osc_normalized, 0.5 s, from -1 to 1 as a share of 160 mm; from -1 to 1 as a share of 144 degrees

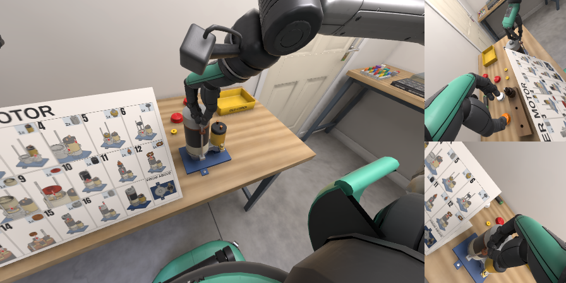R 376 -121 214, 0 1 -100, 93 38 1, 0, tips 15 39 124, 23 51 125, 6 58 126, -10 40 64, -21 39 58. L 495 212 337, 1 0 -100, -18 98 0, 41, tips 15 -19 124, 24 -75 126, 6 -75 126, -10 -40 66, -21 -39 59. Base. Camera 137 -33 421, 60 -30 -75, -39 -92 5

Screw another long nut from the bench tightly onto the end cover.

[0.022, 0.009, -0.002, 0.000, 0.006, -0.413, 1.00, -0.004, -0.009, 0.004, -0.003, 0.008, 0.002, -0.003, -0.006, -0.002, 0.001, 0.000, -0.026, -0.003, 0.002, -0.014, 0.000, 0.000, 0.000, 0.000, 0.000, 0.000, 0.15, 0.000, 0.000, 0.000, 0.000, 0.000, 0.000, 0.000, 0.000, 0.000, 0.000, 0.000, 0.000, 0.000, 0.000, 0.000, 0.000, 0.000, 0.000]
